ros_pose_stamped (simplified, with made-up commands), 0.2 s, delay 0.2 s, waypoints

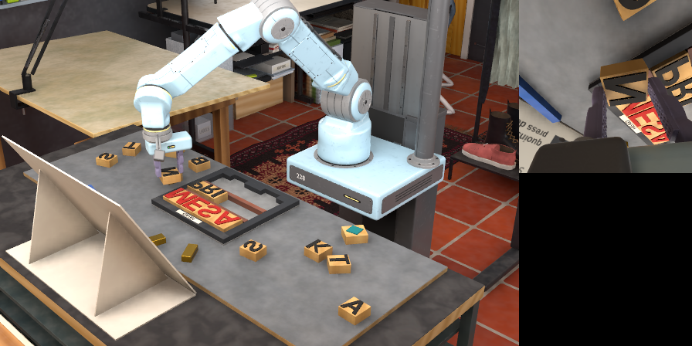R 595 -134 84, 0 0 -100, -92 39 0, 43. Base. Camera 1501 1130 855, -62 -64 -45, -71 70 -1
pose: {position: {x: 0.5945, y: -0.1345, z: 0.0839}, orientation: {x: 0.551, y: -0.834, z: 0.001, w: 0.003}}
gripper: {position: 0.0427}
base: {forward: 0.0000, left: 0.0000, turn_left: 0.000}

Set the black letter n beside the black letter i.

pose: {position: {x: 0.5585, y: -0.0294, z: 0.0834}, orientation: {x: 0.658, y: -0.753, z: -0.001, w: 0.003}}
gripper: {position: 0.0333}
base: {forward: -0.0002, left: 0.0009, turn_left: 0.000}
